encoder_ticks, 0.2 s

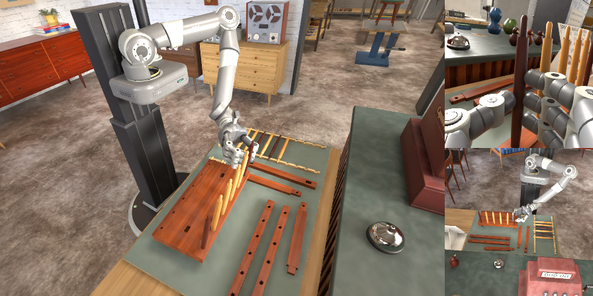R joints -65 80 -37 129 89 -58 128, 575 -62 963, 78 -61 -11, -60 -79 14, 8, tips 0 -16 175, 30 15 178, 0 15 178, -30 15 178. Torso joints 866. Base. Camera 856 -586 1500, -45 63 -64, 83 55 -5
1310,2954,1625,3511,3064,1386,3504,8,0,-16,175,30,15,178,0,15,178,-30,15,178,866,0,0,2048

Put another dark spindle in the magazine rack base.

1310,2955,1625,3510,3064,1386,3503,0,0,-3,169,30,8,175,0,7,175,-30,7,175,866,0,0,2048
